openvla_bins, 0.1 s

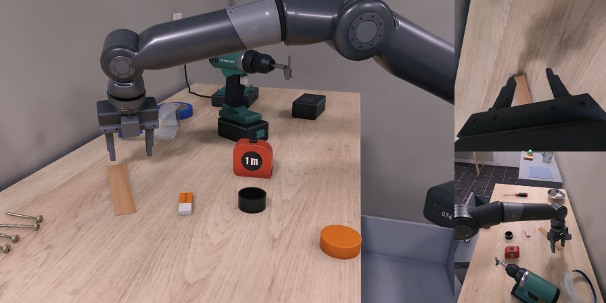R -202 0 821, -11 74 67, 95 -12 29, 64. Camera 1244, -1 -93 -38

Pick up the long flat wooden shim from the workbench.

128 128 127 128 128 128 148
